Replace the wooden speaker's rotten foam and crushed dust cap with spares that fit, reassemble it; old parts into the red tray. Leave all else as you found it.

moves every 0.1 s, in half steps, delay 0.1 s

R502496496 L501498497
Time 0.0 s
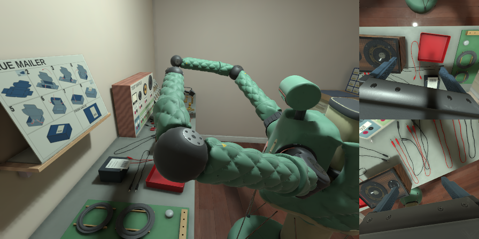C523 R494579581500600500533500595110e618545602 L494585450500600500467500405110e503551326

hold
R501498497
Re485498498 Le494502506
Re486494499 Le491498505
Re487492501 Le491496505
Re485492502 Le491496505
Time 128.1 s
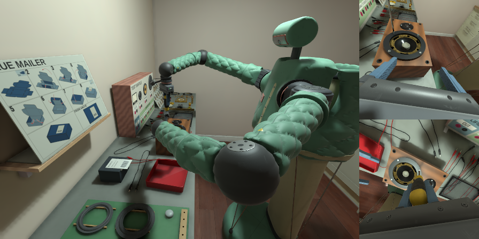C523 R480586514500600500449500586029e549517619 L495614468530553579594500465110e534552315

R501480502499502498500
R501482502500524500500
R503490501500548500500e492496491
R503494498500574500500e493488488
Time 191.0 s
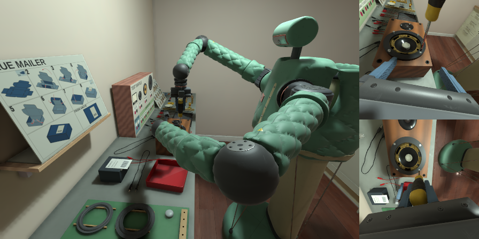C523 R501584484500600500600500501029e544493598 L495614468530553579594500465110e533551315

R504496502500610500500
R504496502501612502500e504462472
R503496501501610502500
R503496501498608501500e506464466
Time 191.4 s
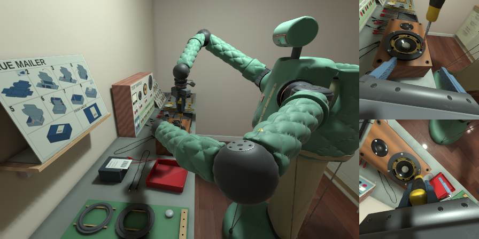C523 R502584484500600500560501420029e547481592 L495614468530553579594500465110e533551315

R502496503500614500500
R504496502500616500500
R503496501501616502500e507456454
R503498501501616502500e510450446
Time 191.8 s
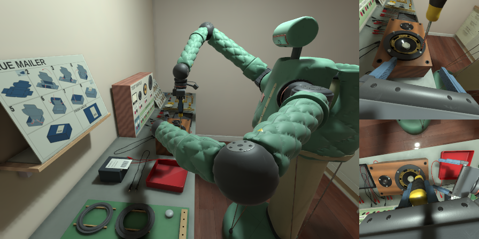C523 R502584484500600500488500401029e550473587 L495614468530553579594500465110e533551315

R503496501500616500500
R503498501500606500500e511460447
R502504503500566500500
R502510503500524500500
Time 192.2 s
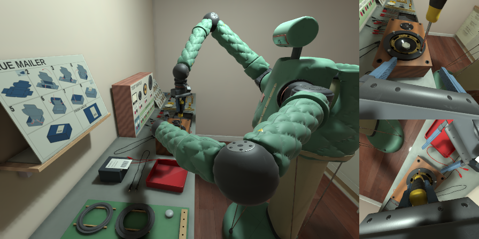C523 R502585484500600501420500440029e555460576 L495614468530553579594500465110e533551315

R502510503
R504504502500492500500
R504502502500450500500
R504502502500406500500
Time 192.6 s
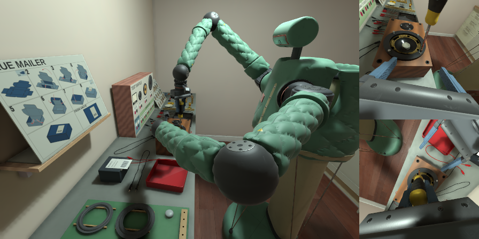C523 R502586484500600501427500431029e554461577 L495614468530553579594500465110e533552315

R502502503500388500500e462570546
R502502503499384498500
R502502503500380500500e467570543
R504502502500380500500
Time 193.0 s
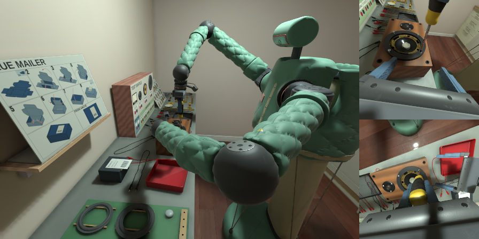C523 R501586484500600501492501400029e550471585 L495614468530553579594500465110e533551315

R502502503500382500500e471564529
R502502503500388500500
R502502503500388500500e476558521
R502502503500386500500
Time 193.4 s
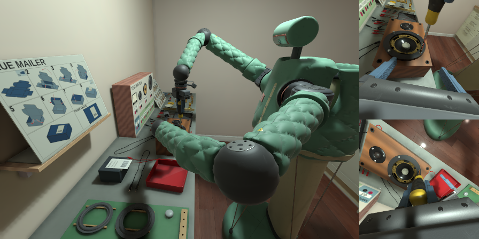C523 R502586484499600500578500437029e546484594 L495614468530553579594500465110e533551315

R502502503500386500500e478558518
R502502503500390500500
R501502502500390500500e480552514
R501502502500390500500
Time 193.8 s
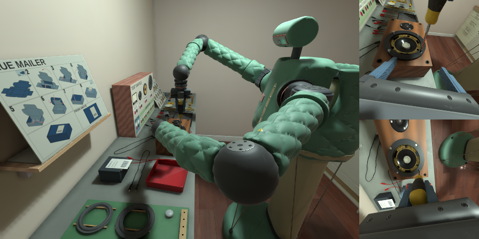C523 R501586484500600499599500516029e544494598 L495614468530553579594500465110e533551315

R501502502500386500500e482548508
R502502503500386500500
R502502503500386500500e483546507
R502502503500390500500
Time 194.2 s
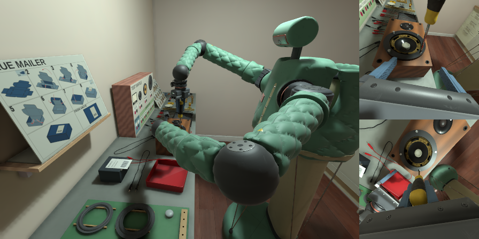C523 R501586484500600500561500579029e542500600 L495614468530553579594500465110e533551315

R503502501500390500500e484544505
R503502501500388500500e486540504
R504502502500386500500
R502502503498390501500e489540504
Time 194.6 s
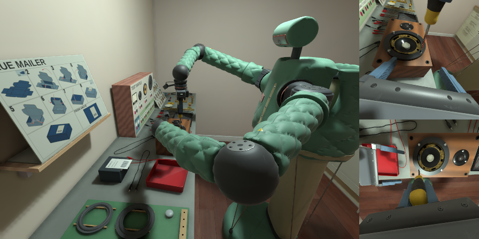C523 R501586484501600500483500599029e540506602 L495614468530553579594500465110e533551315

R502502503498400501500
R501502502500444500500
hold
hold
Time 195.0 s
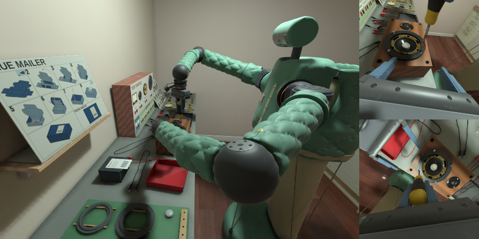C523 R501586484501600500433500574029e539512603 L495614468530553579594500465110e533551315

R504502502
R504500502
R502492503
R502486503
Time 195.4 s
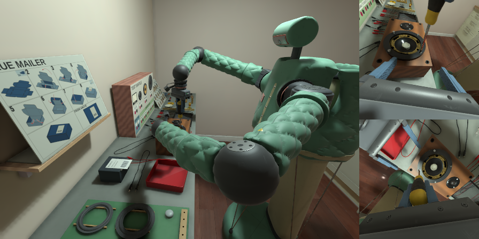C523 R501585484501600500433500574029e539512603 L495614468530553579594500465110e533551315

hold
R503492501500512500500e497498495
R503494501500554500500e499490494
R503496501498594501500
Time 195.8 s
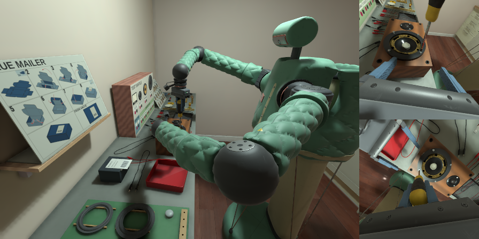C523 R501584484501600500448500585029e540509603 L495614468530553579594500465110e533551315

R504496502498608501500e502480492
R502498503500610500500
R502496503500608500500e501476486
R503496501500608500500
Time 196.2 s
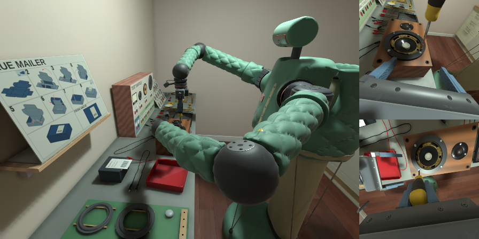C523 R501584484500600500517500599029e541505602 L495614468530553579594500465110e533551315

R504496502500610500500e502472485
R502498503500610500500
R502496503501612502500e502470480
R504498502501610502500
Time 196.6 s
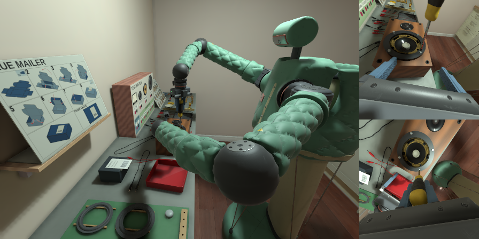C523 R501584485500600500590500544029e543495599 L495614468530553579594500465110e533551315

R503496501498610501500e504470479
R503496501498610501500
R504496502500612500500e504466475
R504496502500608500500
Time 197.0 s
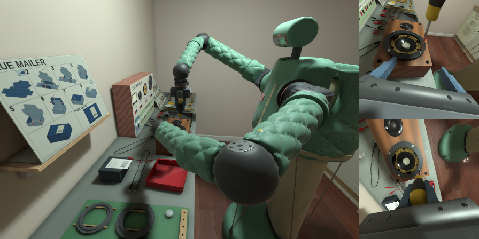C523 R501584484500600500596500472029e545488596 L495614468530553579594500465110e533552315

R503496501501610502500e503464470
R504496502501614502500e506460466
R504496502500616500500e508458463
R504496502500616500500
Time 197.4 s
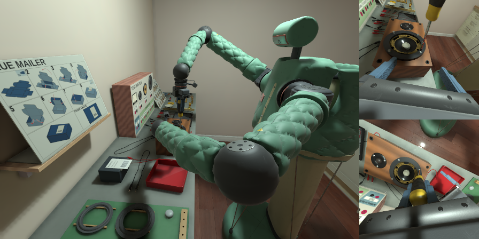C523 R502584484500600500532500405029e549475589 L495614468530553579594500465110e533551315

R501496502500616500500e508456455
R503496501500618500500
R503496501501616502500
R503498501501616502500e514452441
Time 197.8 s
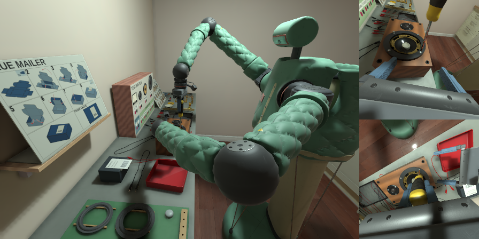C523 R502584484500600501456501410029e553466582 L495614468530553579594500465110e533551315

R504502502500588500500
R502508503500542500500e486506485
R502510503e474526504
Re479522503
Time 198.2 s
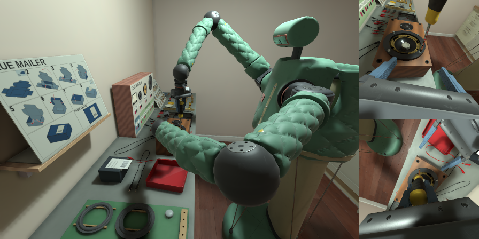C523 R502586484500600501417500444029e555459575 L495614467530553579594500465110e533551315

R502502503500480500500e475540520
R504502502500444500500
R504502502500416500500
R504502502500400500500
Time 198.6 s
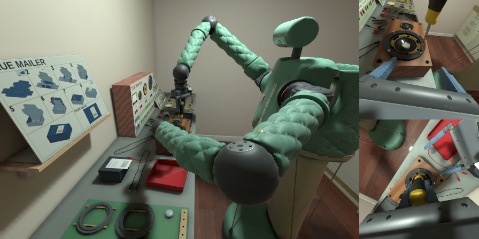C523 R502586484500600501443500418029e552467582 L495614468530553579594500465110e533552315

R502502503500388500500
R502502503500384500500e468568535
R502502503500384500500
R504502502500384500500e472560524
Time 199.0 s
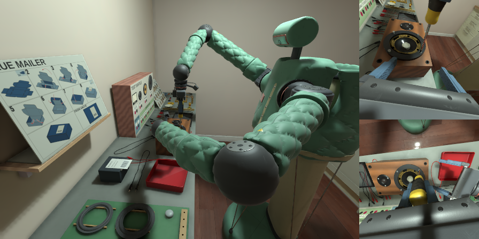C523 R502586484499600500513500401029e549476589 L495614468530553579594500465110e533551315

R502502503500386500500
R502502503500388500500e478554518
R502502503500388500500
R501502502501390502500
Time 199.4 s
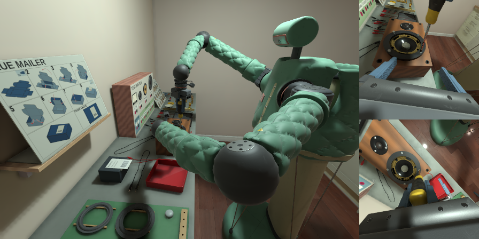C523 R502586484499600499588500453029e545488596 L495614468530553579594500465110e533551315

R501502502500388500500e478554511
R501502502500388500500
R502502503500388500500e482548508
R502502503500386500500
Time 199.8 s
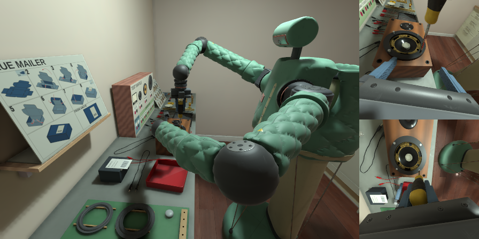C523 R501586484500600500597500525029e543495599 L495614468530553579594500465110e533552315

R501502502501388502500e482546506
R503502501501388502500
R501502502500386500500e484542505
R502502503500390500500
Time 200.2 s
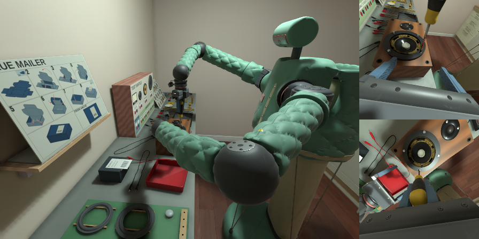C523 R502586484500600500545500589029e541503601 L495614468530553579594500465110e533552315

R502502503500390500500e486542504
R504502502500388500500e488538503
R503502501500386500500
R503502501500396500500e488534500
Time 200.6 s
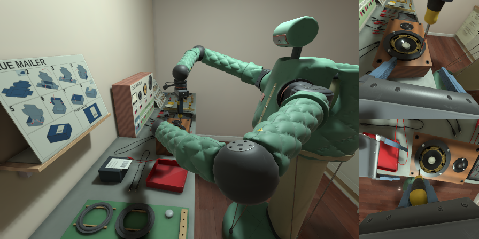C523 R501586484500600500455500589029e539511603 L495614468530553579594500465110e533551315

R503502501500438500500
hold
R504502502
hold
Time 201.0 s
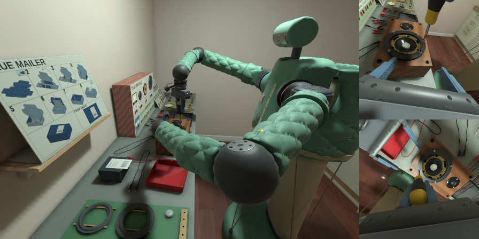C523 R501586484500600500433500574029e539512603 L495614468530553579594500465110e533552315

R502500503
R503488501
R504474507500500500500
R508462530500506500500
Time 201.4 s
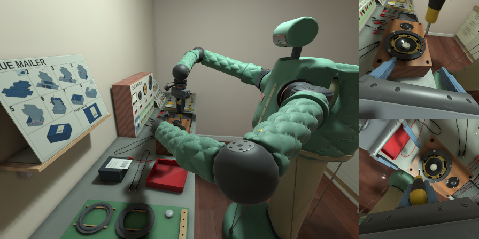C523 R501584485500600500433500574029e539512604 L495615468530553579594500465110e533552315

R514462559500514500500 L504496502500500500460
R521474587498522501500e553496566 L505496504497502502460
R523488602500526500500e562504577 L504496507491504505460
R525496609500526500500e566512577 L505496509486508511460
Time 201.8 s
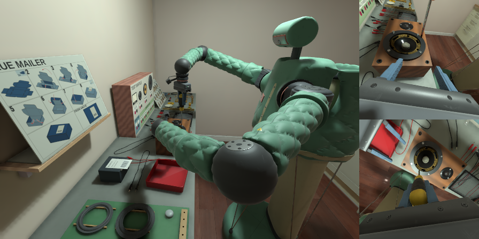C523 R504578498500600500443500582029e548510614 L495614468530555578593501464071e533551315

R522498608500526500500 L506498510480512514460
R523496605500528500500 L509496511477512516476
R523496605502528499500e575518567 L508496509477512516500
R524496607502528499500e579522567 L508494509477514516500
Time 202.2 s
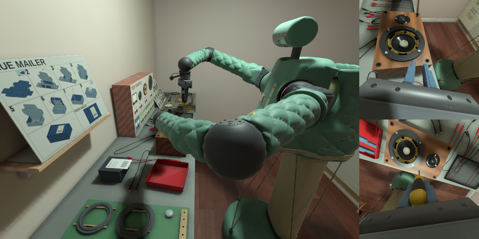C523 R509578525500600500464500593029e570513636 L496614470529570565589505455018e527540322

R525496606500526500500e580526560 L508494509475514517500
R523496605500526500500e582524556 L506494510475512517500
R523494605500526500500e583524551 L505494509477512516500
R523494605500528500500e583530546 L505492509477512516500
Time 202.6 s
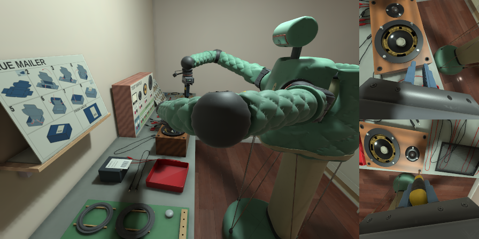C523 R514578549500600499483501599029e591518650 L497613472525584548583507445018e522528331

R524496604502528499500e580532541 L505494509477512516500
R523496602502526499500e577530536 L507498512477514516500
R522496603500526500500e579532532 L509502515477514516500
R522496603500528500500e576532527 L511504519478514518500
